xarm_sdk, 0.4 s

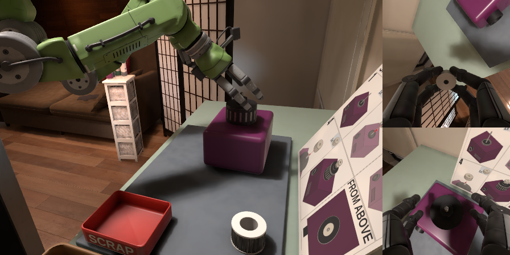R 655 249 188, 60 30 -74, 45 -89 0, 100, tips 18 -58 146, 18 57 147, -18 57 147, -18 -57 147. L 514 443 226, 45 40 -80, -59 -53 -60, 11, tips 19 13 145, 18 -14 145, -18 -13 145, -18 13 145. Base. Camera 705 -377 382, -26 87 -42, 96 27 -4
right.set_servo_cartesian([655.1, 249.0, 188.1, 179.9, -42.3, 26.8])
right.set_gripper_position(672)
right.move_thumb(18.4, -58.2, 146.3)
right.move_index(18.4, 57.5, 146.9)
right.move_middle(-18.4, 57.5, 146.9)
right.move_ring(-18.4, -57.4, 146.9)
left.set_servo_cartesian([514.0, 443.0, 225.5, -142.9, -0.4, -48.4])
left.set_gripper_position(74)
left.move_thumb(19.0, 13.0, 144.8)
left.move_index(18.4, -13.9, 144.9)
left.move_middle(-18.4, -13.2, 144.5)
left.move_ring(-18.4, 12.9, 145.1)
base.move(0.0, 0.0, 0.0)

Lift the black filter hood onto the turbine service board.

right.set_servo_cartesian([662.2, 251.9, 166.8, 180.0, -42.5, 26.8])
right.set_gripper_position(676)
right.move_thumb(18.4, -58.9, 146.1)
right.move_index(18.4, 57.8, 146.9)
right.move_middle(-18.4, 57.8, 146.9)
right.move_ring(-18.4, -57.8, 146.9)
left.set_servo_cartesian([514.1, 442.9, 225.5, -142.9, -0.4, -48.4])
left.set_gripper_position(0)
left.move_thumb(17.9, 1.9, 139.8)
left.move_index(20.4, 6.0, 135.5)
left.move_middle(-16.4, 4.7, 136.6)
left.move_ring(-16.4, -8.1, 135.0)
base.move(-0.1, 0.0, 0.0)
